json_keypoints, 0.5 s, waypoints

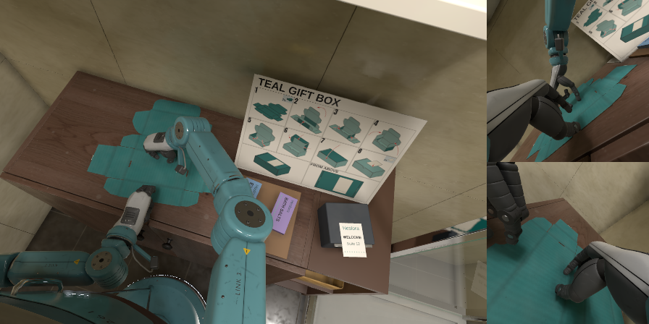R 521 74 17, 1 0 -100, 3 100 0, 13, tips 15 27 124, 15 67 126, 7 43 74. L 393 48 35, 55 7 -83, -83 -11 -55, 13, tips 15 -27 124, 15 -67 125, 6 -43 74. Base. Camera 211 -199 797, 43 5 -90, 28 -96 8
{"right": {"points": [520.3, 74.1, 137.2, 521.0, 57.4, 17.3, 521.9, 90.4, 17.2], "thumb": [14.9, 26.9, 124.0], "index": [15.4, 66.5, 126.0], "middle": [6.6, 43.4, 74.4]}, "left": {"points": [327.8, 39.6, 134.9, 379.7, 46.5, 25.7, 406.8, 50.1, 43.8], "thumb": [15.2, -27.5, 124.2], "index": [15.3, -66.9, 125.2], "middle": [6.0, -43.5, 74.5]}, "base": [0.0, 0.0, 0.000]}

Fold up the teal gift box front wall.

{"right": {"points": [517.2, 72.6, 122.9, 516.6, 52.2, 3.5, 517.3, 85.3, 2.4], "thumb": [14.5, 26.5, 124.3], "index": [16.7, 67.1, 126.4], "middle": [6.5, 43.5, 74.0]}, "left": {"points": [335.7, 36.3, 124.0, 387.5, 42.6, 14.8, 414.5, 46.2, 32.6], "thumb": [15.1, -27.4, 124.1], "index": [15.2, -67.0, 125.1], "middle": [6.0, -43.5, 74.1]}, "base": [-0.1, 0.0, 0.000]}
